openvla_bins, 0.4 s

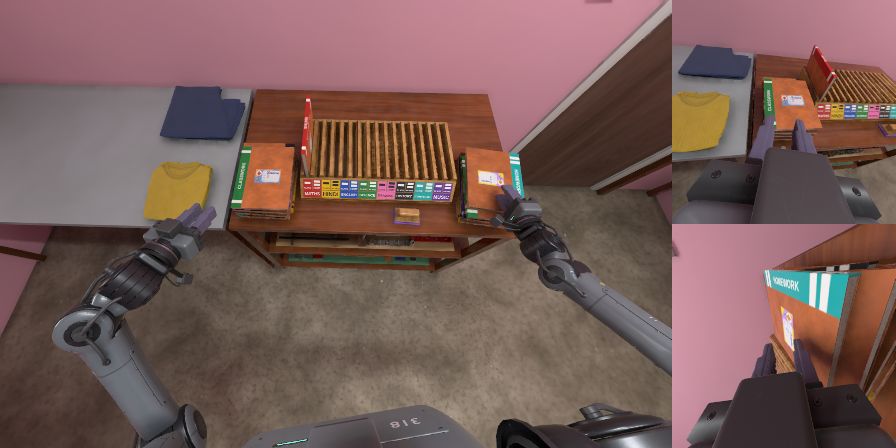R 520 -95 752, 2 -74 68, 3 68 74, 28. L -317 -29 583, 22 -66 72, 97 22 -9, 28. Base. Camera 788, 0 -36 -93

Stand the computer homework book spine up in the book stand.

129 128 139 127 125 130 75 128 128 128 128 128 128 75 128 128 128
